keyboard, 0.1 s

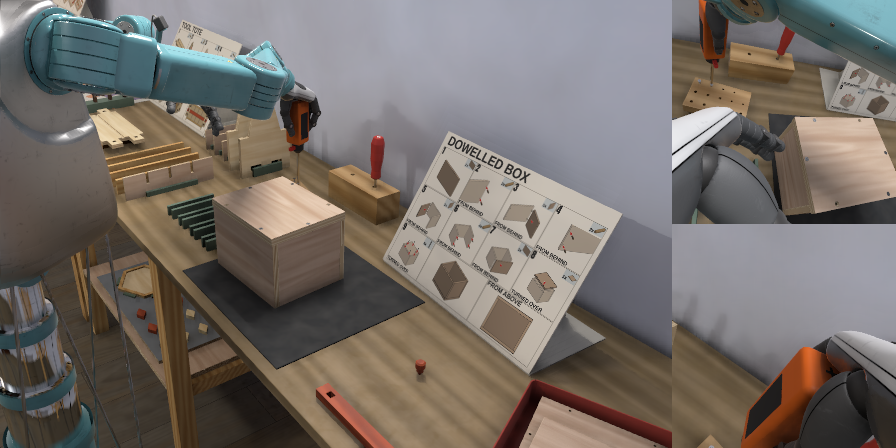R -86 556 1512, -7 98 17, 81 -5 59, 33, tips -1 22 121, 21 68 124, 6 72 127. L -276 452 1268, 28 52 -81, -65 -51 -56, 96, tips 16 13 123, 21 -104 125, 4 -106 126. Base. Camera 739, 1 48 88, 100 -1 0

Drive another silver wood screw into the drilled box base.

R> r6 x15 L> x1
